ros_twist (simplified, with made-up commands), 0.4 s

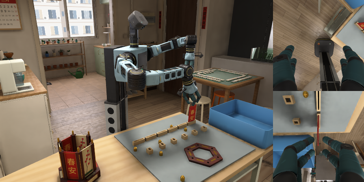R 501 -156 164, 22 30 -93, -81 59 0, 18, tips 18 -17 131, 19 17 131, -19 17 131, -19 -17 131. L 430 131 291, 0 0 -100, 0 -100 0, 112, tips 19 66 131, 19 -66 131, -19 -66 131, -19 66 131. Base. Camera 606 -1351 620, -35 88 -32, 93 37 -1

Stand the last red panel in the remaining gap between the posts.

right_twist: {linear: {x: -0.001, y: -0.001, z: 0.000}, angular: {x: 0.00, y: 0.00, z: 0.00}}
right_gripper: {position: 0.018}
right_thumb: {thumb_x: 0.000, thumb_y: 0.000, thumb_z: 0.000}
right_index: {index_x: 0.000, index_y: 0.000, index_z: 0.000}
right_middle: {middle_x: 0.000, middle_y: 0.000, middle_z: 0.000}
right_ring: {ring_x: 0.000, ring_y: 0.000, ring_z: 0.000}
left_twist: {linear: {x: -0.001, y: 0.000, z: 0.000}, angular: {x: 0.00, y: 0.00, z: 0.00}}
left_gripper: {position: 0.112}
left_thumb: {thumb_x: 0.000, thumb_y: 0.000, thumb_z: 0.000}
left_index: {index_x: 0.000, index_y: 0.000, index_z: 0.000}
left_middle: {middle_x: 0.000, middle_y: 0.000, middle_z: 0.000}
left_ring: {ring_x: 0.000, ring_y: 0.000, ring_z: 0.000}
cmd_vel: {linear: {x: 0.000, y: 0.000}, angular: {z: 0.000}}
